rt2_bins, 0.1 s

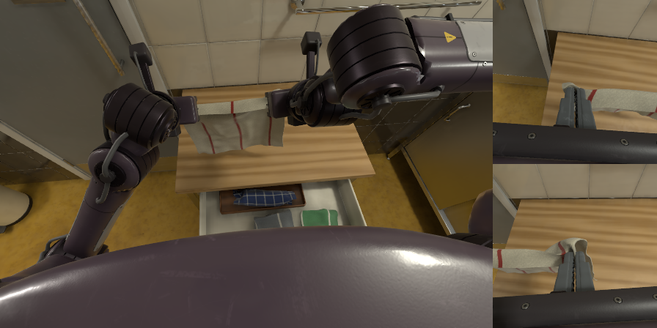R 465 -126 436, 73 9 -68, 12 -99 -1, 2. L 465 111 435, 73 1 -69, 0 -100 0, 2. Base. Camera 119 -7 785, 47 -5 -88, -11 -99 0

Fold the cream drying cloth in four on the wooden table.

0 126 128 123 128 131 129 246 126 128 124 128 131 127 248 128 128 128
